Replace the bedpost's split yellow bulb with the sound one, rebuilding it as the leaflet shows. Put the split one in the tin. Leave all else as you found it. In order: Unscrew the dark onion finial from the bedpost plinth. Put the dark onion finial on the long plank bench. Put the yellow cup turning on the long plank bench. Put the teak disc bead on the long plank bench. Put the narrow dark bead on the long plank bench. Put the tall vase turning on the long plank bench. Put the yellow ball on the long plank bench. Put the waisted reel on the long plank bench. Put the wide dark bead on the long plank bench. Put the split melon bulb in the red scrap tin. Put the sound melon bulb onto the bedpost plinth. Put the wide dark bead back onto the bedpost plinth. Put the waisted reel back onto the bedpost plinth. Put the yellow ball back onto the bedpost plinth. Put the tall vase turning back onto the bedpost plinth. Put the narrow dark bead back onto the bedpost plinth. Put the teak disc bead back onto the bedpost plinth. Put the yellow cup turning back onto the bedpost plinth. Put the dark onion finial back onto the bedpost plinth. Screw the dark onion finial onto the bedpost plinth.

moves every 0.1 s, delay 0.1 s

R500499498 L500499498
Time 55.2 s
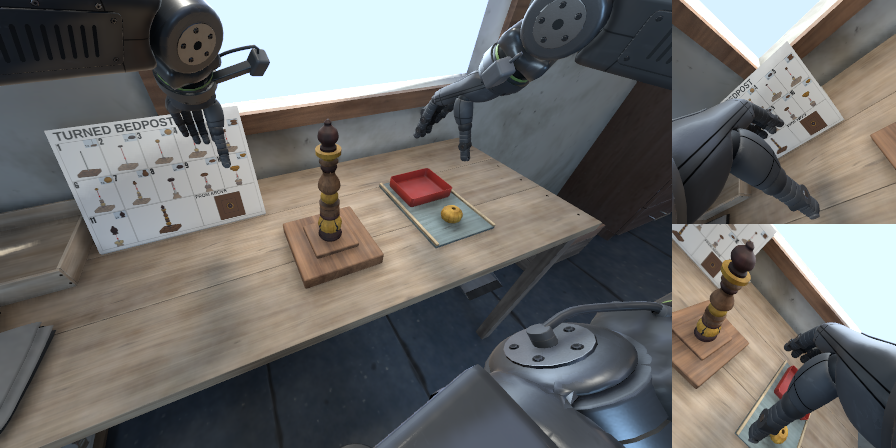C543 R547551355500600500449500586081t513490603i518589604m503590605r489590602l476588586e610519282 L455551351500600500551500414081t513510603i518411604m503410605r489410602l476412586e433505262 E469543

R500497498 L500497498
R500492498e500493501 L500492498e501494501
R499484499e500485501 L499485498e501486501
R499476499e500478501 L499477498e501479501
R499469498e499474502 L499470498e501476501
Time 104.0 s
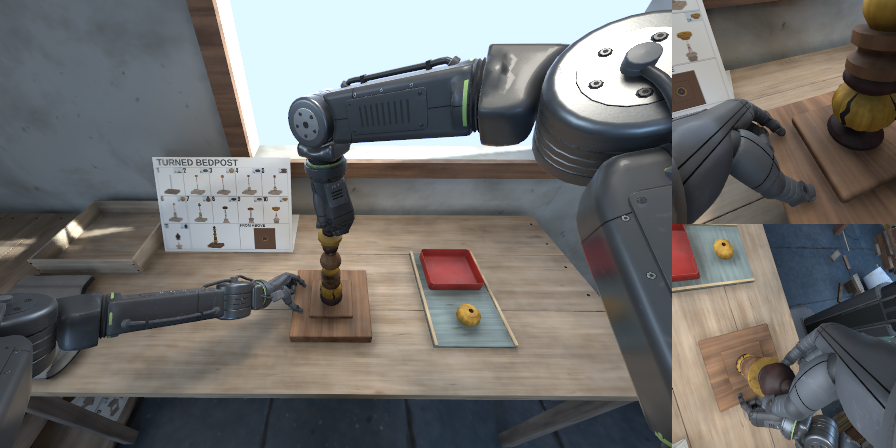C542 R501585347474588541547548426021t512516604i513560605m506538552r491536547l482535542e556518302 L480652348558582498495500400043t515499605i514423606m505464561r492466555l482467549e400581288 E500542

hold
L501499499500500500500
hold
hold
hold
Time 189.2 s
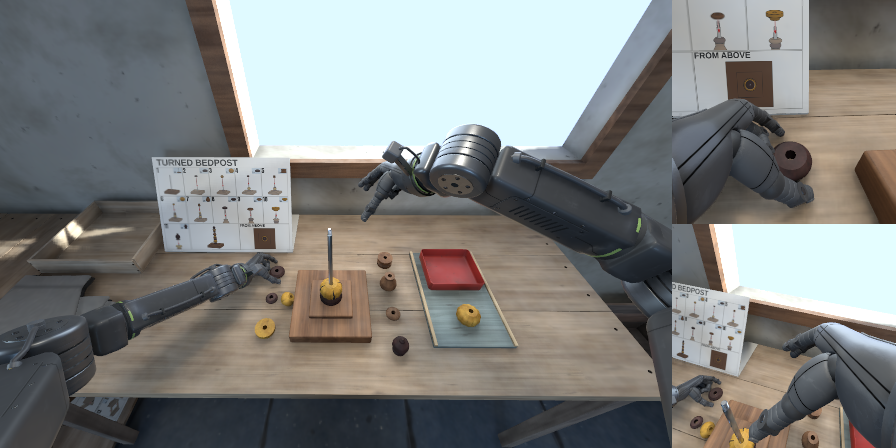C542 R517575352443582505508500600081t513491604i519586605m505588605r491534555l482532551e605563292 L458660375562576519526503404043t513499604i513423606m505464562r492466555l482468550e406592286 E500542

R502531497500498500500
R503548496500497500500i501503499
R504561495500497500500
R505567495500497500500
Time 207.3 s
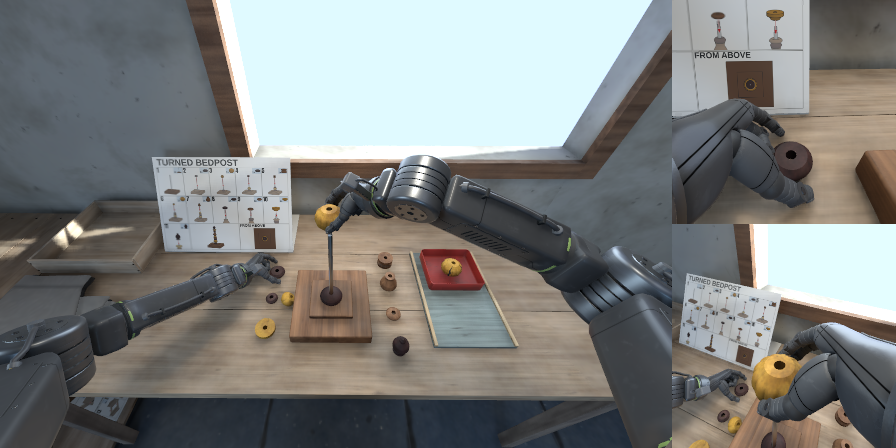C542 R500584346441581501498497600049t514509605i520572605m505571605r492536547l481535542e595574297 L458660375562576519526503404043t513499604i513423606m505464562r492466555l482468550e406592286 E500542

R501513499
R500515499
R500517499
R500521499
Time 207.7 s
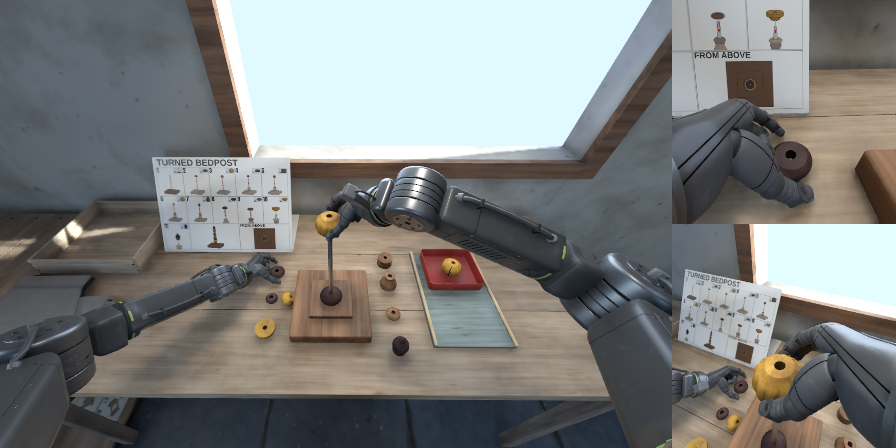C542 R501589347441581501498497600049t513510605i520572605m505572605r492536547l481535542e595577296 L458660375562576519526503404043t513499604i513423606m505464562r492466555l482468550e406592286 E500542

R501526499e503511494
R501540498e503517491
R501553498e502524488
R500564498e500530485
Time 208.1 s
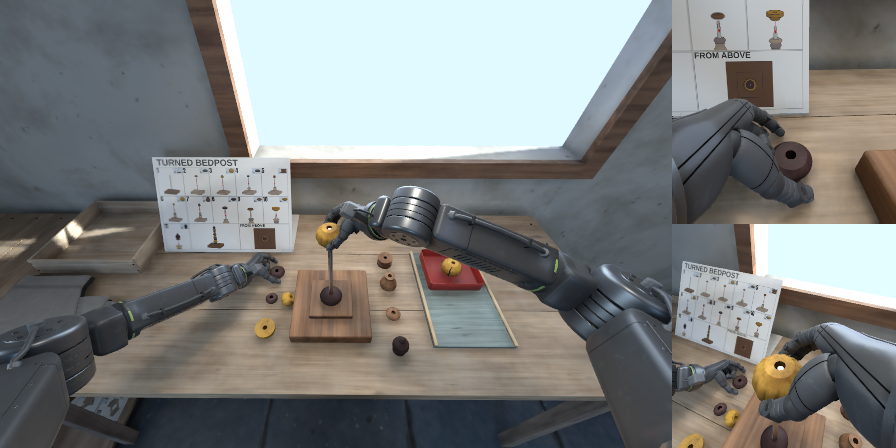C542 R501598347441581501498497600049t513510605i520572605m505572605r492536547l481535542e596582293 L458660375562576519526503404043t513499604i513423606m505464562r492466555l482468550e406592286 E500542

R500568499e498532484
R500570499e496532484
R501570498e494531484
R501565498e493528485
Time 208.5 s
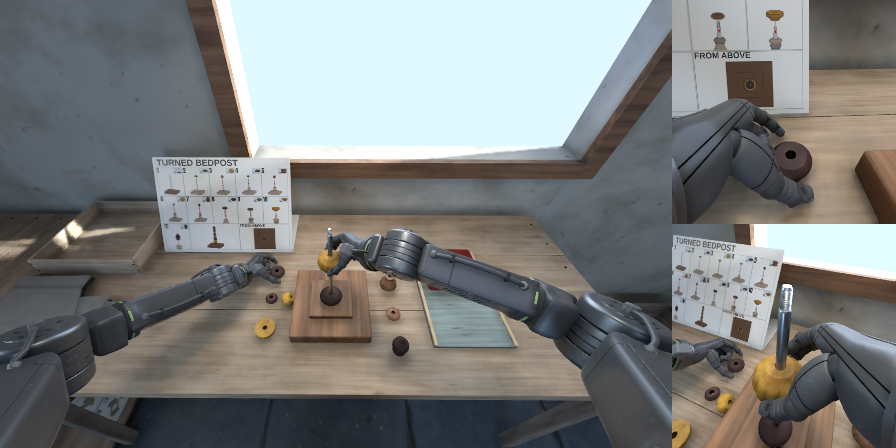C542 R500621347441581501498497600049t512509605i520572605m505572605r492536547l481535542e595593288 L458660375562576519526503404043t513499604i513423606m505464562r492466555l482468550e406592286 E500542

R500557498e492524487
R500541498
R500527498
R500514499
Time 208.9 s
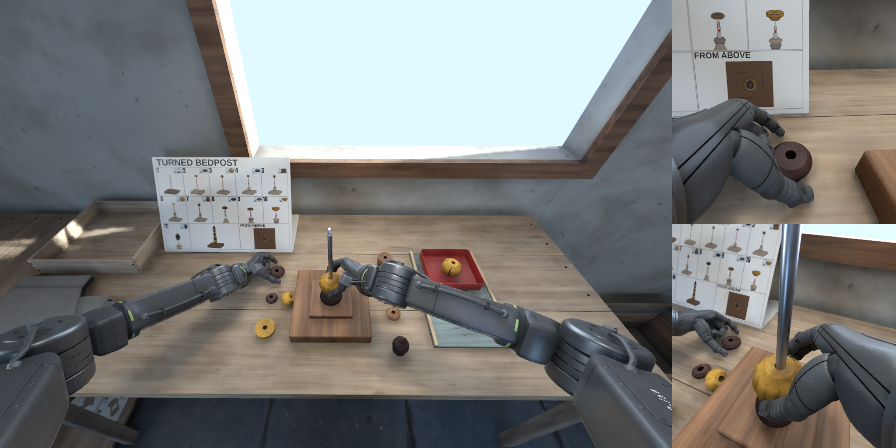C542 R500638347441581501497497600049t512510605i520572605m505572605r492536547l481535542e592599285 L458660375562576519526503404043t513499604i513423606m505464562r492466555l482468550e406592286 E500542

hold
hold
hold
Rt503519497m499492499
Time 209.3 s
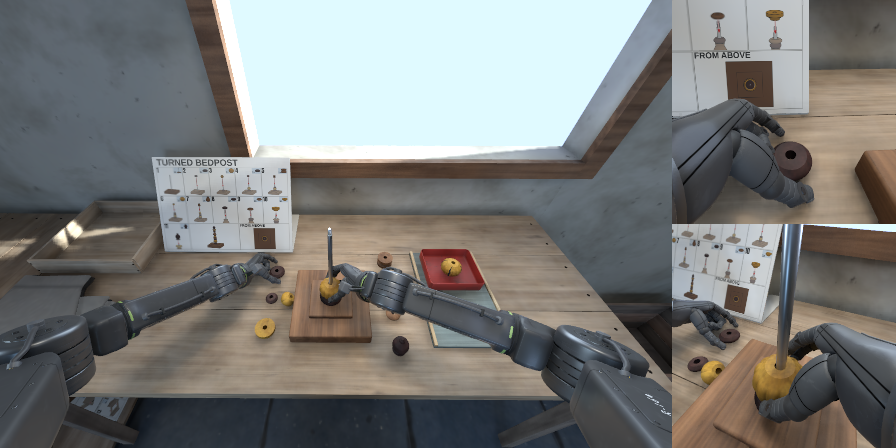C542 R500641347441581501498497600049t512510605i520572605m505572605r492536547l481535542e592600284 L458660375562576519526503404043t513499604i513423606m505464562r492466555l482468550e406592286 E500542

hold
Rt501510499i500495500m500496499 Lt500495500i500504500
Rt499500500i500499500m501500500 L500500498
Rt499499500i500501500m501501500 L500501498i500504500
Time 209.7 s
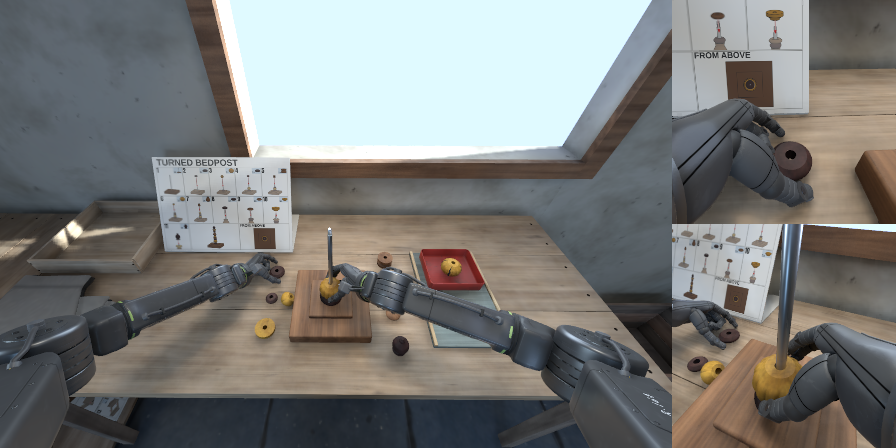C542 R500641347441581501498497600051t512509605i520572605m505572605r492536547l481535542e592600284 L458660375562576519526503404038t513496604i513426606m505464562r492466555l482468550e406592286 E500542

Rt500499500i500502500m500502500 Lt500496500i500504500
Rt500499500i500502500m500502500 L500500498t500496500i500504500
R501499499t500498500i500503500m500503500 Li500504500
Rt500491500i500508500m500508500r500499503l501499502 Lt499496500i500504500
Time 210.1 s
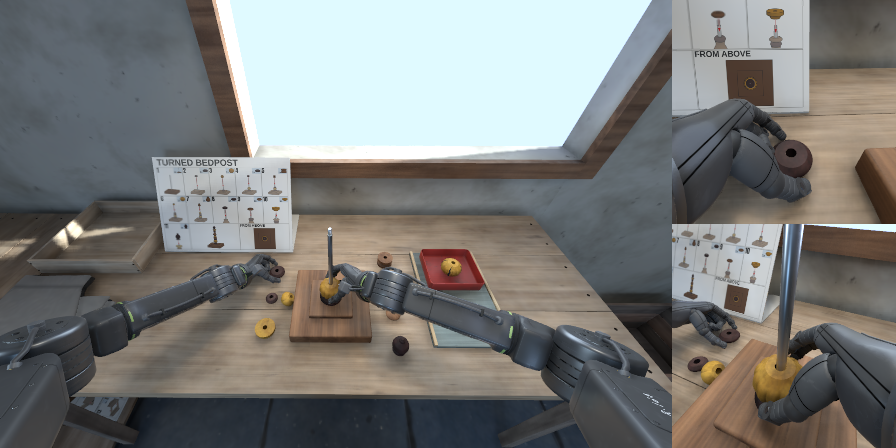C542 R500641347441581501498497600055t512507605i520575605m505575605r492536547l481535542e592600284 L458660375562576519526503404032t513492604i513431606m505464562r492466555l482468550e406593286 E500542

Rt501486500i500512500m500512500l501499504 Lt499496500i500504500
Rt501487499i500508500m500510500r500498506l500499503 Lt499496500i500505500
R500499499i500504500r500500503l500499505 Lt499495500i500505500
Rr500500503 Lt499498500i500502500
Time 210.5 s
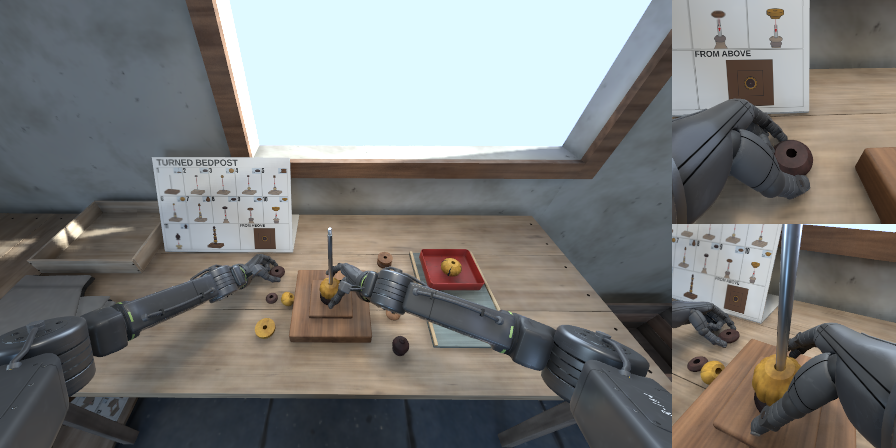C542 R501641347441581501498497600081t513492604i520586605m506587605r492535552l482533548e592600284 L458660375562576519526503404029t513490605i513435606m505464562r492466555l482468550e406593286 E500542

Rr500500502 Lt500493499i501506499m500500499r500500499l500499499
Lt500490499i501508499m500500497r500500497l501500498
Rr500500501l500500501 Ll501500498
Rr500500501 Lt500489499i501510499m500500497l501500498
Lm500500497r500500498l501500498
R501498499r500499501 L501498499r500500498
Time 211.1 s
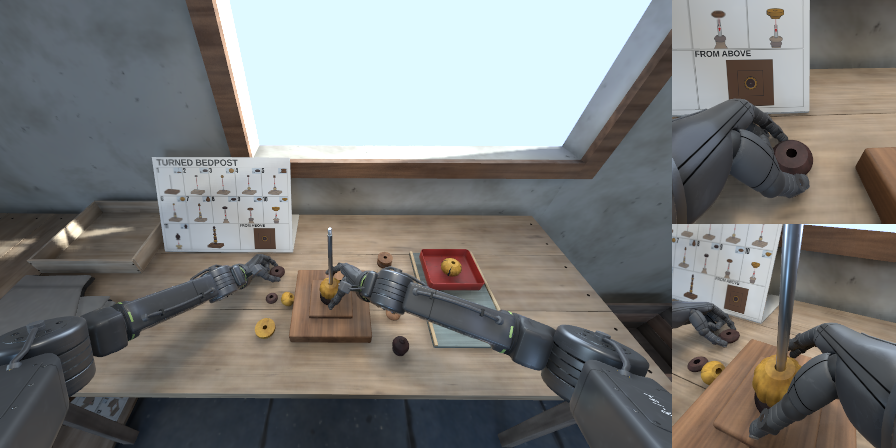C542 R500641347441581501498497600081t513492604i520587605m506587605r492535555l482533550e592600284 L458660375562576519526503404027t514489604i513435606m505464558r492466552l483467547e406593286 E500542

R506492499 L501490499m500500497r500500498l500500498
R512485500 L501478499t499493500i500507499r500500498l500500498
R521481505500502500500 L501460498t500495500i500505499m500499498
R530481512500503500500 L502444496m500499500r500499499l500499499
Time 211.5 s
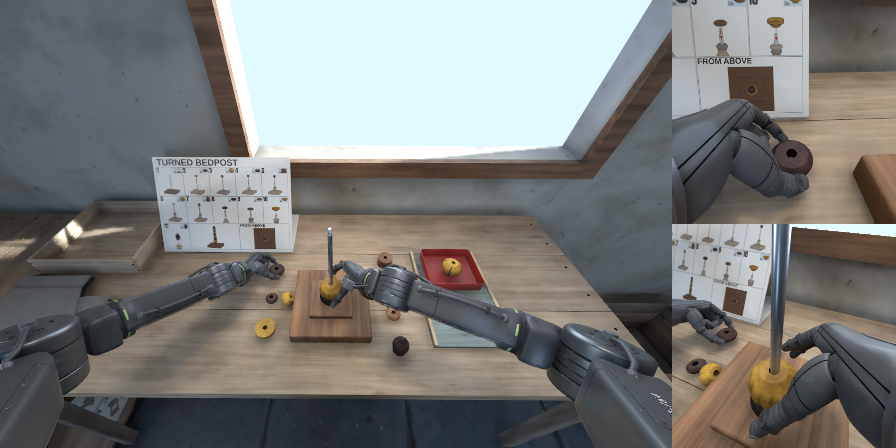C542 R504637347441581501498497600081t513492604i520587605m506587605r492534555l482533550e595598284 L458655375562576520527503404028t513490605i513435606m505463555r492466550l483467545e403590285 E500542

R539487523499506500500 L504433492m500500501l500499500
R545494534499509500500e515483501 L508429488500501500500t500493499e476461496
R550500541499511500500e511484502 L512430481500505500500t501492499i501507499e478459496
R552502544499512499500 L516432476500509500500t501491499i501508499
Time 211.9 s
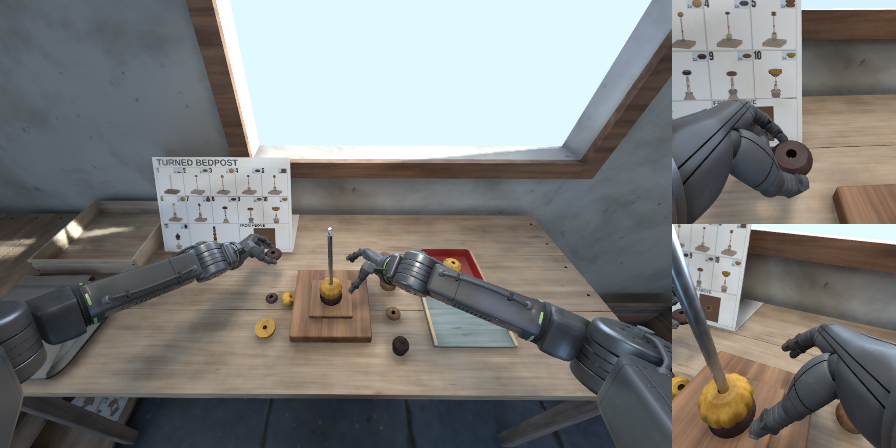C542 R517635357441581505507499600081t513492604i520587605m506587605r492534555l482533550e600592284 L460632372562576519526504403027t513489605i513435605m505463556r492465550l482466545e395578284 E500542

R553503545499512499500 L519434472499511500500t501491499i501509499m500499499r499499499l500499499
R552503545500512499500 L521435469499512500500t500490499i500510499m500499498
R548504541500514499500 L522436467499512500500r500499498l500499499
R544507537499514499500 L524436467500513499500m500500498l500500499e490466494
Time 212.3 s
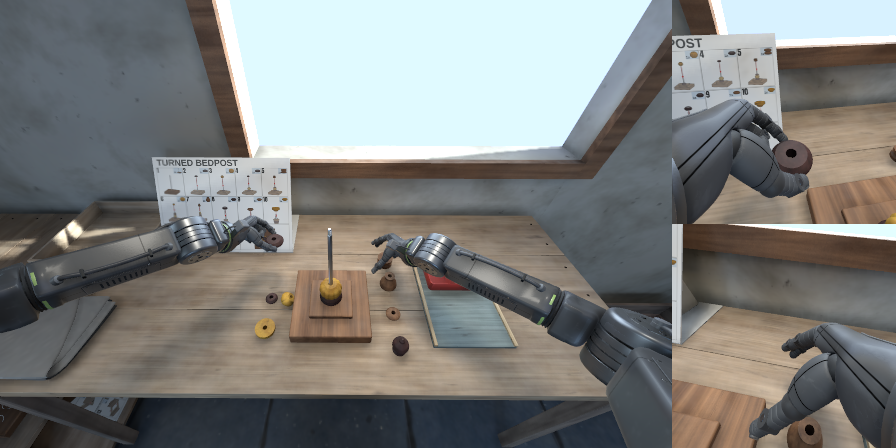C542 R536636374443581513522500597081t513492604i520587605m506587605r492534555l482533550e601589285 L467608361564576510512503401027t513489604i512435605m505462554r492464548l482465544e389566281 E500542

R538518532499511499500 L526437468500514499500l500500499e494468497
R533530528 L530439469500514499500
R523534519 L538444471499511500500
R513531510e485506507 L544452474
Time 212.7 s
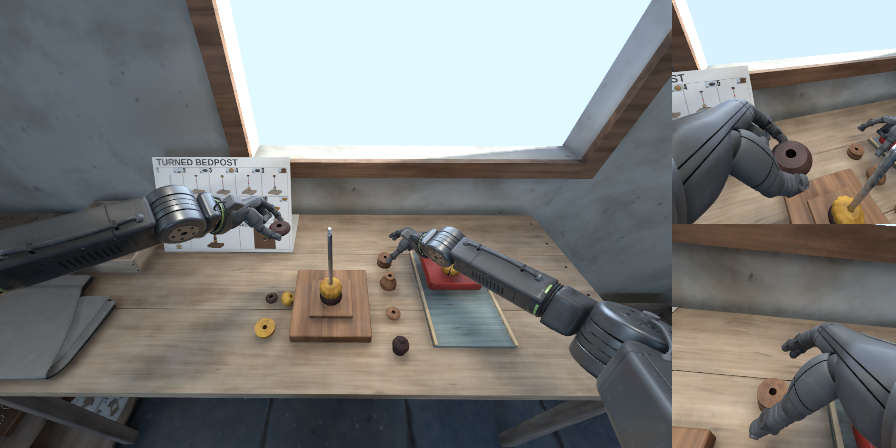C542 R547645383445582516529501596081t513492604i520587605m506587605r492534555l482533550e598590288 L477589351565576502499503400027t513489604i512435605m505463553r492464547l482465543e388556281 E500542

R505521503 L543466481500503500500
L536479488
L523490494
Lt500492499i502508499
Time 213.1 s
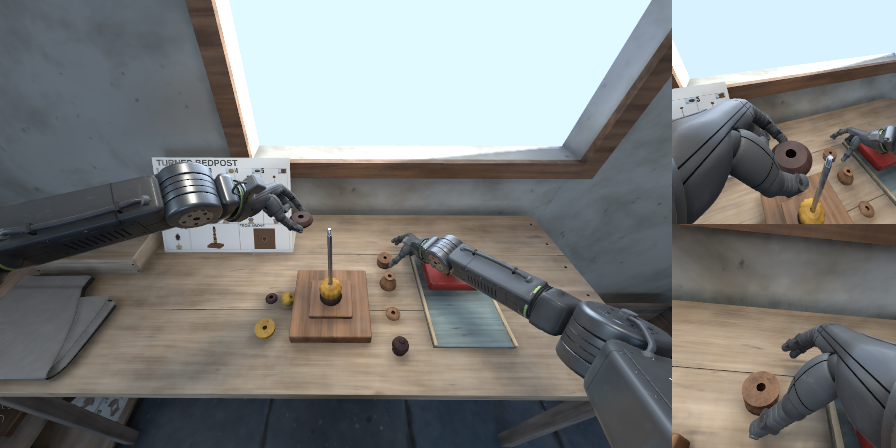C542 R547650383445582517529500596081t513492604i520587605m506587605r492534555l482533550e595591288 L488582348565576501498503400027t513489604i512435605m505463553r492464547l482465543e392553287 E500542

L504498498t500495499i501505499m500500501
Lt500495500m500500502r500501502l501500501
Lm500500503l501501502
Lt500494500
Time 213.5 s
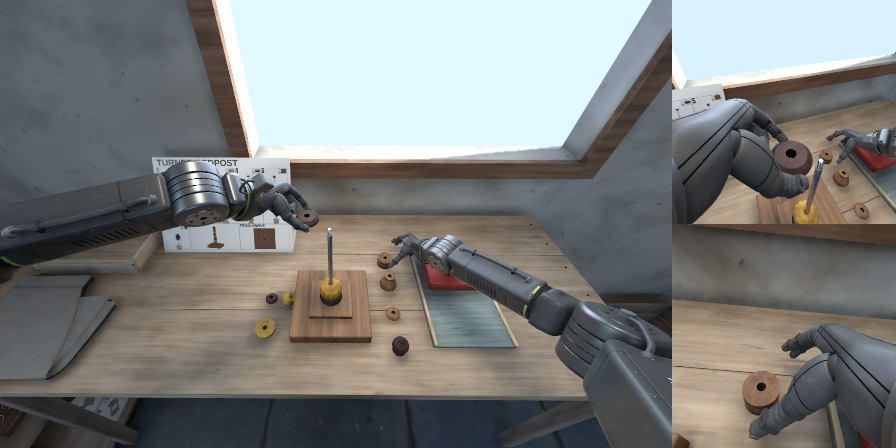C542 R547649383445582517530500596081t513492604i520587605m506587605r492534555l482533550e596591288 L489582347565576501498503400028t513490605i512435605m505463556r492465549l482466545e393553287 E500542

L506500499t500492499i501507499
L517501499t500491499
L526502499t500490499i501508499m500500499r500499499l500499499
L531504499t500490499i501510499m500500498
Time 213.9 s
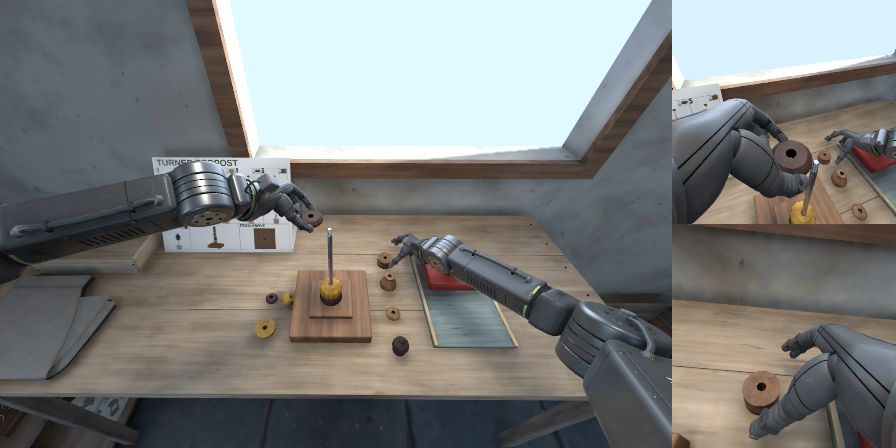C542 R547649383445582517530500596081t513492604i520587605m506587605r492534555l482533550e596591288 L493583348565576501498503400027t513489604i513435605m505463556r492465549l482466545e396554290 E500542

L526506499r499499498
L516508499m500500498l500500499
L506509499t501490499
L501510499t501491499i501508499
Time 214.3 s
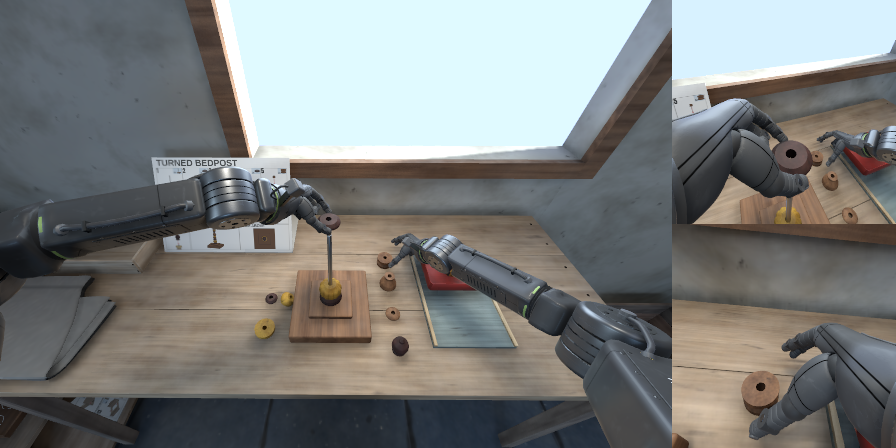C542 R547650383445582517530500596081t513492604i520587605m506587605r492534555l482533550e595591288 L499585348565576501498503400027t513489604i513436605m505463554r491464548l482465544e400556294 E500542

L500511498t500494500i500505500e501502501
L500513498t500495500m500500502r500501501l500500501e502505501
L500514499r500501502e500507500
L500516499m500500503l501501502e500508500
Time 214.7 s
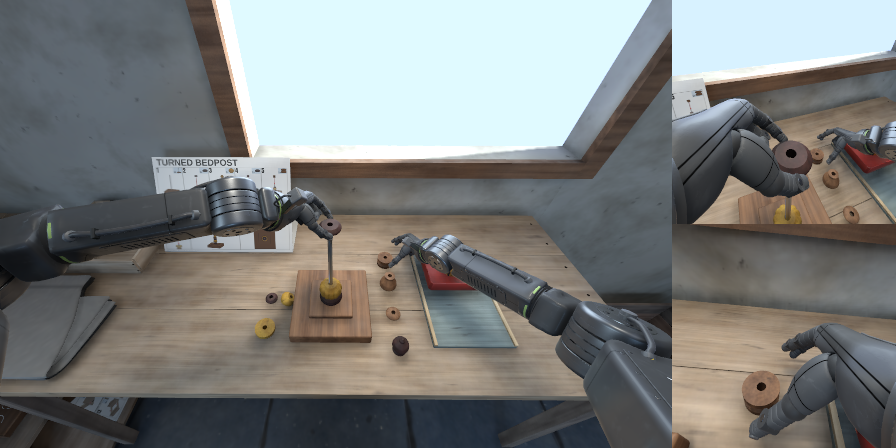C542 R547649383445582517530500596081t513492604i520587605m506587605r492534555l482533550e596591288 L499589347565576501498503400028t513489605i512435606m505463555r491465549l482465544e400557294 E500542

L499518499
L499521499
R500499499 L500525499
L500531499
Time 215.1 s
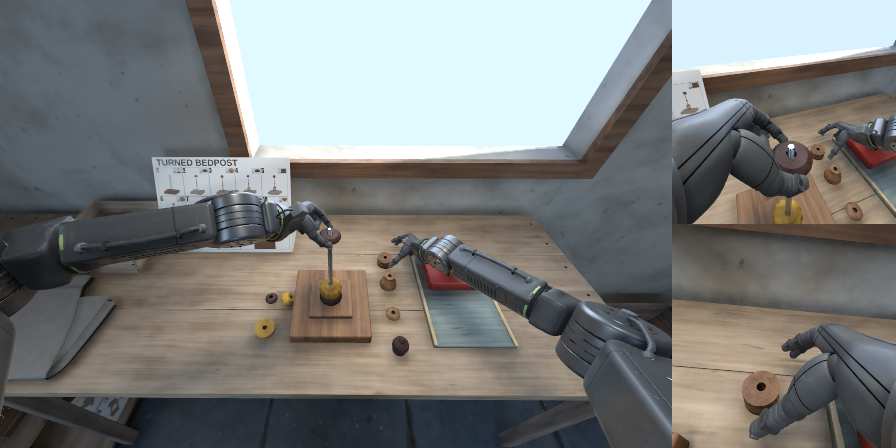C542 R547649383445582517530500596081t513492604i520587605m506587605r492534555l482533550e596591288 L499596348565576501498503400028t513489605i512435606m505463557r491465550l482466545e400561294 E500542

L500537499
L500541498
L500542498
L500542499e505524498
